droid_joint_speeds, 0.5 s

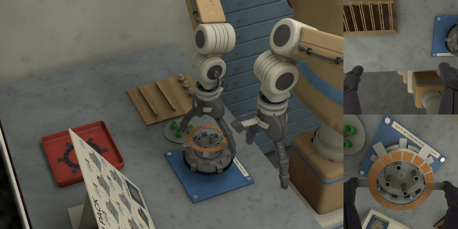R joints 106 3 -110 95 -69 13 62, 366 -78 113, 0 1 -100, -50 87 1, 126, tips 0 -78 144, 0 78 144. L joints 130 21 -110 112 -71 32 -90, 346 171 249, 0 0 -100, 0 -100 0, 126, tips 0 75 146, 0 -74 147. Torso joints 501. Base. Camera 859 921 1128, -28 -71 -64, -92 39 -3

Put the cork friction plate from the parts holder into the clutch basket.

[-0.12, -0.03, -0.06, -0.05, 0.06, -0.10, -0.03, 0.01, 0.000, 0.000, 0.000, 0.000, 0.000, 0.000, 0.00, 0.00, 0.00, 0.00, 0.00, 0.00, 0.00, 0.00, 0.000, 0.000, 0.000, 0.000, 0.000, 0.000, 0.000, 0.000, 0.000, 0.000]
